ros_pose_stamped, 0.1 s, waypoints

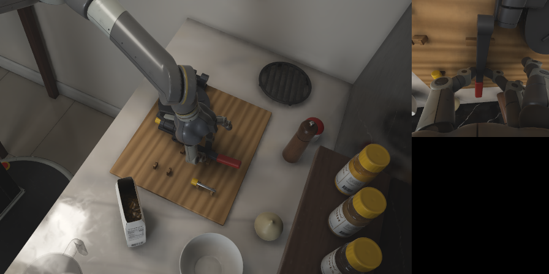R 649 321 42, 33 12 -94, -6 99 10, 11, tips 0 -19 175, 30 95 176, 0 15 178, -30 95 176. Camera 787 -196 962, -14 51 -85, 88 45 12
pose: {position: {x: 0.6490, y: 0.3215, z: 0.0425}, orientation: {x: -0.021, y: 0.984, z: 0.057, w: 0.169}}
gripper: {position: 0.0111}
thumb: {thumb_x: 0.0000, thumb_y: -0.0192, thumb_z: 0.1750}
index: {index_x: 0.0303, index_y: 0.0951, index_z: 0.1760}
middle: {middle_x: 0.0000, middle_y: 0.0152, middle_z: 0.1775}
ring: {ring_x: -0.0303, ring_y: 0.0953, ring_z: 0.1759}

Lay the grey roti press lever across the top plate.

pose: {position: {x: 0.6486, y: 0.3211, z: 0.0720}, orientation: {x: 0.020, y: 0.984, z: 0.049, w: 0.171}}
gripper: {position: 0.0010}
thumb: {thumb_x: 0.0000, thumb_y: 0.0050, thumb_z: 0.1629}
index: {index_x: 0.0303, index_y: 0.0948, index_z: 0.1761}
middle: {middle_x: 0.0000, middle_y: -0.0220, middle_z: 0.1562}
ring: {ring_x: -0.0303, ring_y: 0.0950, ring_z: 0.1760}
